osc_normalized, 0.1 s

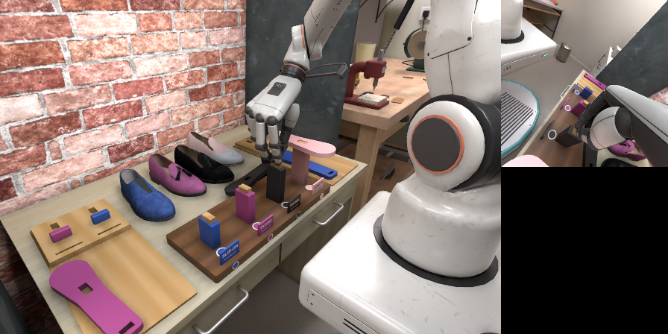R 442 -89 157, 0 0 -100, -1 100 0, 0, tips 22 58 176, 33 71 178, 9 69 176, -14 58 86, -30 57 78. Base. Camera 28 453 495, 60 -64 -48, -73 -68 0

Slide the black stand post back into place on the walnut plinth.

[0.000, 0.000, 0.000, 0.000, 0.000, 0.000, 1.00, 0.002, 0.026, -0.010, -0.004, -0.011, -0.008, -0.004, -0.002, -0.008, -0.004, 0.009, 0.000, 0.000, 0.000, 0.000, 0.000, 0.000, 0.000]
